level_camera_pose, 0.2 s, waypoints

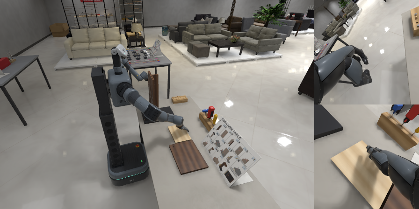R 170 1042 1090, -34 94 3, 79 27 55, 29, tips 58 103 74, 33 143 96, 6 154 100, -22 147 92. L -85 939 1798, -1 100 -1, -62 -1 -78, 7, tips 17 -30 107, 25 -63 109, 6 -44 75, -13 -40 67. Base. Camera 1799, -1 56 83, 100 1 0
R542761523466594503579527555029t500500500i500500500m500500500r500500500 L479735700499600499438499422007t500500500i500500500m500500500r500500500 B500500500

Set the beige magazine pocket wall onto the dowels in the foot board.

R537761521465594502579528555028i500500501m500497503r500497504 L479735700499600499438499422008i501499500m500500499
